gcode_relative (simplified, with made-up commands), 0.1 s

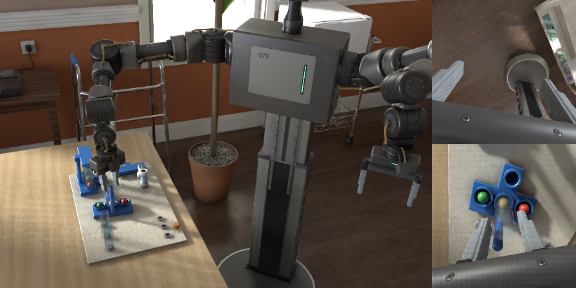R 468 -467 121, -1 0 -100, -94 34 1, 38. L 489 392 378, 0 0 -100, 0 -100 0, 110. Base. Camera 1552 353 1091, -79 -32 -52, -39 92 4

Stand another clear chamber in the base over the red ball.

T1 G91 G1 X0.1 Y0.0 Z10.4 A0.0 B0.0 C0.0 S44.0
